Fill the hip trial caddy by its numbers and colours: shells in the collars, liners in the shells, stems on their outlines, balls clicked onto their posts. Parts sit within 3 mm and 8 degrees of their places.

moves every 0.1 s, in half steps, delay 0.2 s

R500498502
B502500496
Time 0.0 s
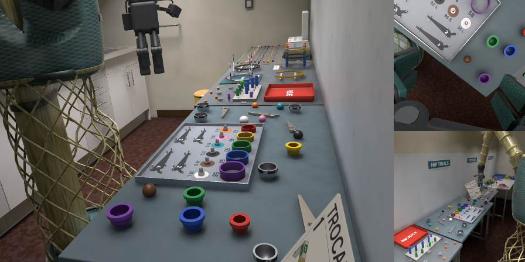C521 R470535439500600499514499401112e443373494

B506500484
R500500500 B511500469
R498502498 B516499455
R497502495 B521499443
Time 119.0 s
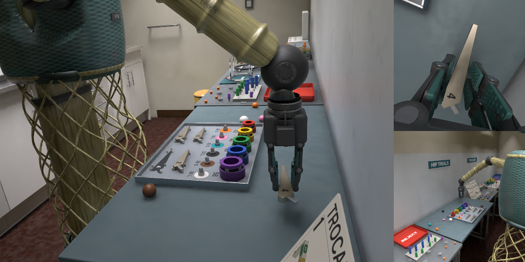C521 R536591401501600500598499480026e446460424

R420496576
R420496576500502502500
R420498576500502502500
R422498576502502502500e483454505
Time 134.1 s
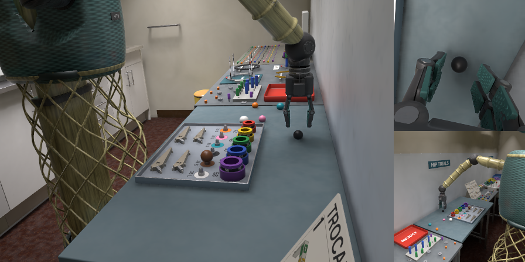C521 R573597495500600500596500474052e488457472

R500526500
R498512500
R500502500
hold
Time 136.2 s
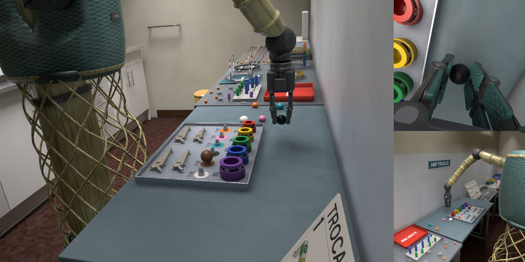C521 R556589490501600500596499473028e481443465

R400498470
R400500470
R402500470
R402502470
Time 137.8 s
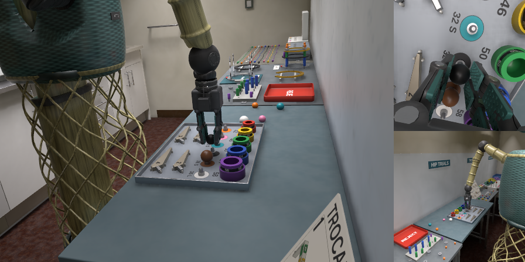C521 R501594474500600500596500473028e467422458

R502500502
hold
hold
R500514502
R500528502
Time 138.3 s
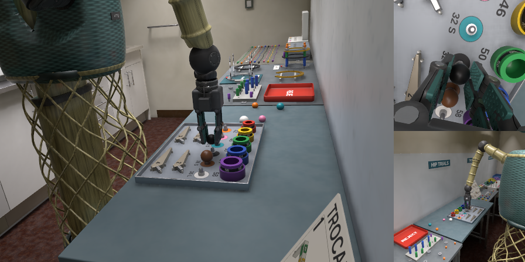C521 R502594474500600500596500474028e467422458

R500532500
R502526500
R500522502
R500520502
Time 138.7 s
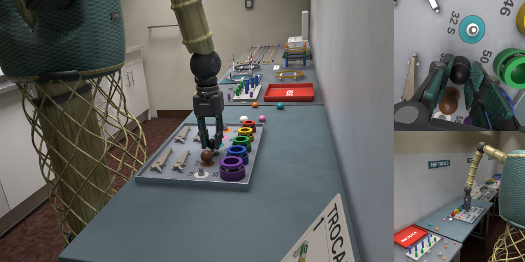C521 R502599474500600500596500474028e470426459

R500526502
R500532500
hold
R500530502
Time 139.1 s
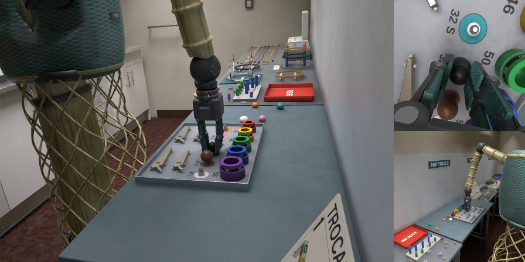C521 R502601474501600500596500474028e472428461

hold
hold
R500510502
R500496500
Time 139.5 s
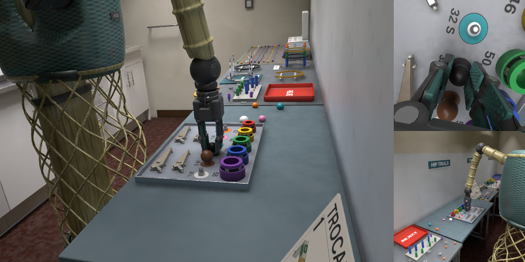C521 R502602474500600500596500474028e473428461

R500494502
hold
R502494502
hold
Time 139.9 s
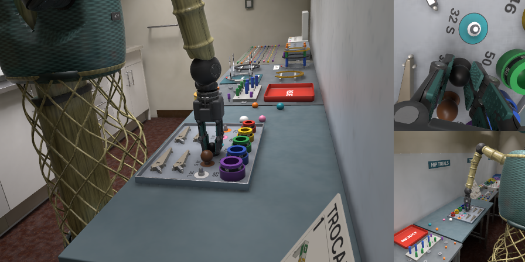C521 R502602474500600500596500474028e473428461

R502494502500500500524
hold
hold
R498498500
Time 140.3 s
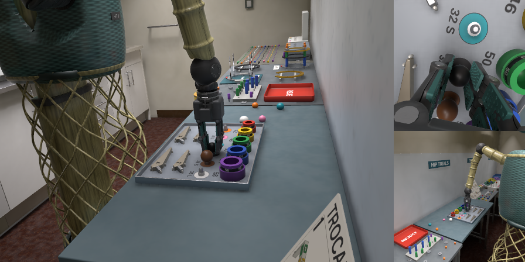C521 R502602474500600500596500474034e472428461

R498496500e492500490
R500476500
R503454505
R514438521
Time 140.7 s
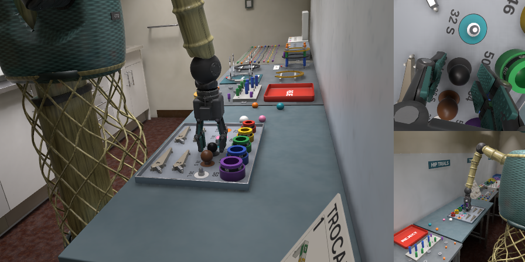C521 R502601474500600500596500474052e470426459

R528440542
R548460567
R561486583
R564500588e542516547
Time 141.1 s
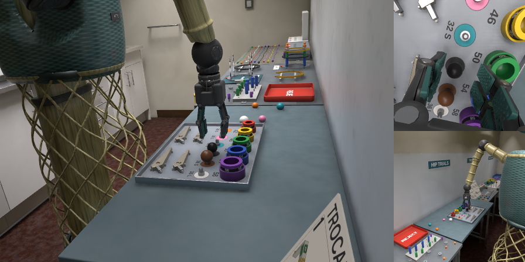C521 R505589479500600500596500474052e467419459

R564500588e540520547
R564498588e539520549
R564500590e539522551
R564500588e537522552
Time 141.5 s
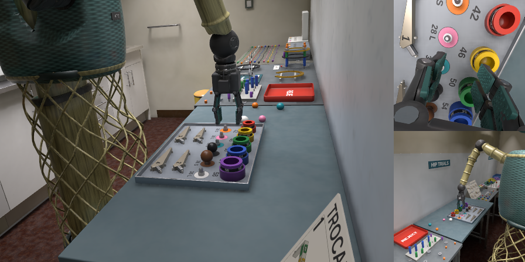C521 R519588497500600500596500474052e475421470

R564500590e536524554
R564500588e535526552
R565498586e533528551
R565500586e532530553
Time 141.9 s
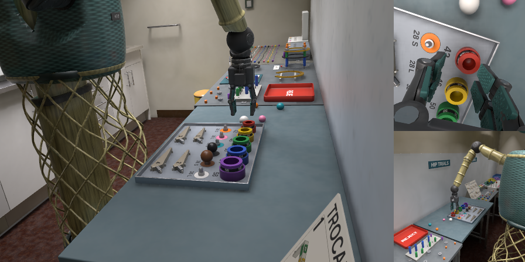C521 R534588518500600500596500474052e485427484

R564500588e530530553
R564500590
R562500588
R563500586
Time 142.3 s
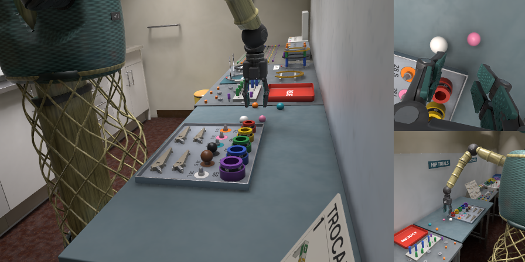C521 R547588535500600500596500474052e490433492

R565500586
R565502586e523546558
R564504588e522552555
R561510583
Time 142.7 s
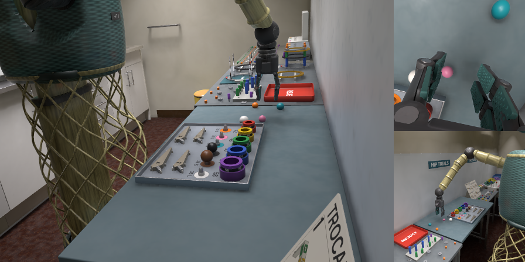C521 R563588556499600500596501474052e497444509

R555514574
R540522557
R524526533
R511518514
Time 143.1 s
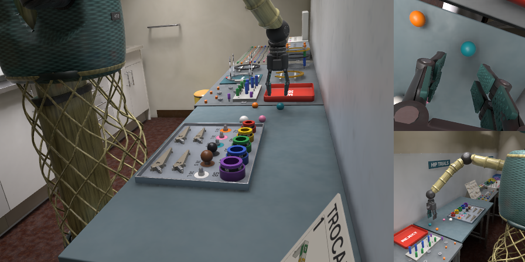C521 R575590573499600500596501474052e501455521

hold
hold
hold
hold
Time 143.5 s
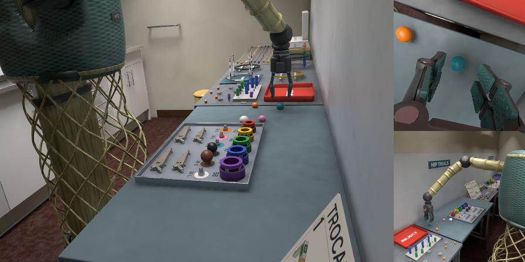C521 R578593576500600500596500474052e502458523

hold
R498500498
hold
hold
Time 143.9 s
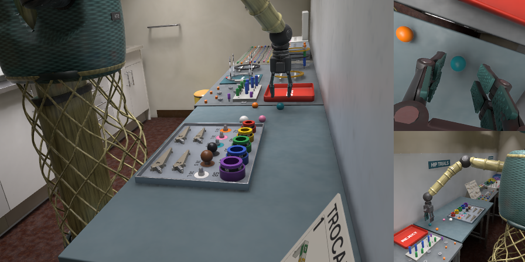C521 R578593576500600500596500474052e502458523

R500500500
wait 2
R498514500
R498532500
R500546502
R500548502
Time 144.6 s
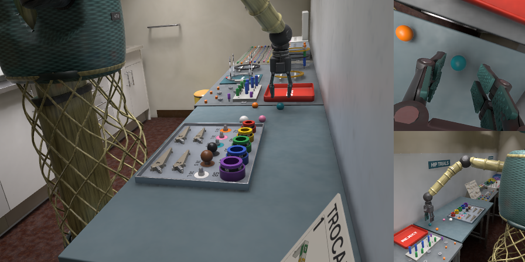C521 R577594576500600500596500474052e502459523

R498540500
R500526498
hold
R500504500
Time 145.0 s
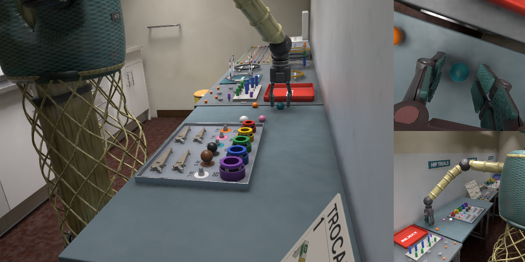C521 R577604576500600500596500474052e503466525

R500498500
hold
R500498500500500500460
R500500500500500500460
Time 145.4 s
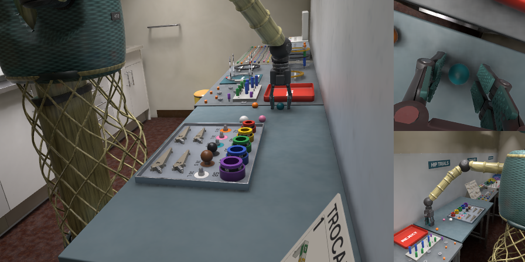C521 R577606576500600500596500474052e503467525

R500500500500500500460
R500500500500500500469
R500496500
R498476500
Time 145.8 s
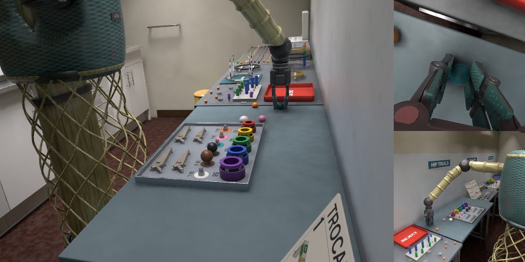C521 R577606576500600500596500474028e503468525

R493452493e496458481
R475436471e491432462
R454436444e487418444
R439454425e480420435
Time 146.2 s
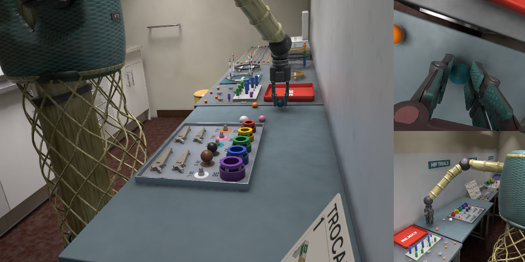C521 R577601576500600500596500474028e503463523

R431476415e477432432
R428492412e476446434
R428498412e476452438
R426500410e475458440
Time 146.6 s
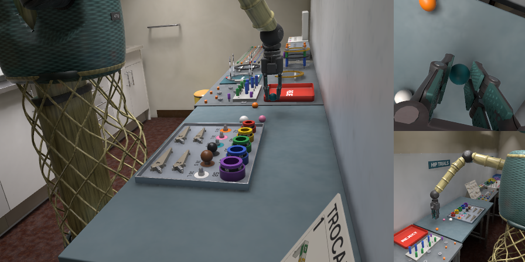C521 R565591561501600500596499474028e498445511

R428498412e474460444
R428500412e472464444
R428500412
R428502412
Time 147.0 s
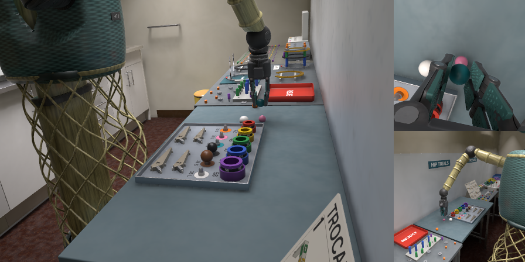C521 R547590540501600500596499474028e491433495

R428500412
R428500412
R430498413e467474449
R430500413
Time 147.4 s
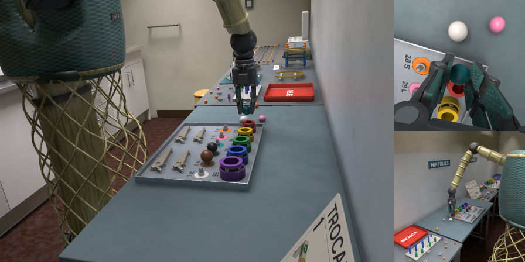C521 R531590520501600500596500474028e485426485

R430502413
R431506417
R435510424
R450516441
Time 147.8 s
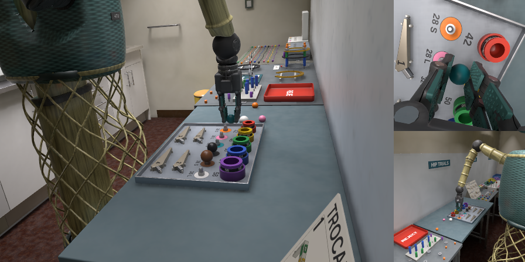C521 R518591504500600501596500474028e479422477

R469520463e497508485
R485514483e500508492
hold
hold
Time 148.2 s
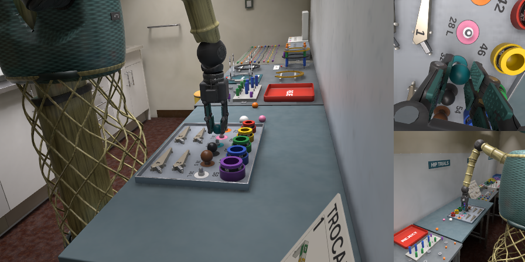C521 R507594491500600501596500474028e476421472

hold
hold
hold
R500514502
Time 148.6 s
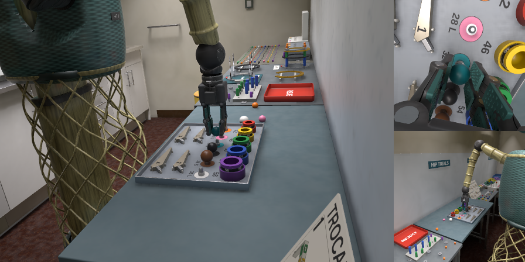C521 R506594490500600500596500474028e476421472

R500528502
R500532502
R502526500
R500522502
